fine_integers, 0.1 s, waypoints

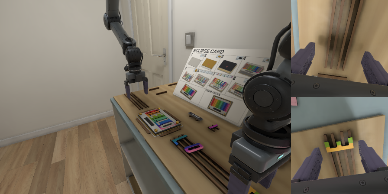R -59 -397 52, 0 0 -100, -98 18 0, 74. L 44 187 72, 0 0 -100, 99 -17 0, 94. Base. Camera -324 -443 348, 51 77 -38, 81 -58 -8
-5873,-39691,5245,-20077,24121,8,7373,4408,18686,7219,24027,20215,-52,9384,0,0,0

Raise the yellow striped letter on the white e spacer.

-5873,-39690,5145,-20236,24065,107,6573,4410,18658,7210,24119,20223,-44,9384,-8,-6,-1
